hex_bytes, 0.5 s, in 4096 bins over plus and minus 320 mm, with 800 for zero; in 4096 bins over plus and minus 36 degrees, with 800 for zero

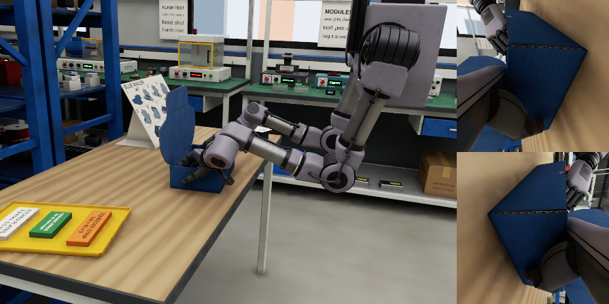R -58 470 1381, -71 69 15, -25 -5 -97, 3, tips 13 38 123, 21 55 124, 5 57 125, -12 59 121, -32 64 109. L -116 461 1141, -72 68 16, -16 7 -98, 26, tips 15 -33 125, 23 -75 126, 5 -73 126, -13 -69 122, -31 -60 110. Base. Camera 498, 1 30 95, 100 -4 0

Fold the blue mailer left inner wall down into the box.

800800800800800800FFF8008008008008008008008008008008008008008008007FE8257F585D8137A6EF38007D37FD8008008008008008008007FB7FA8017FA802800800800
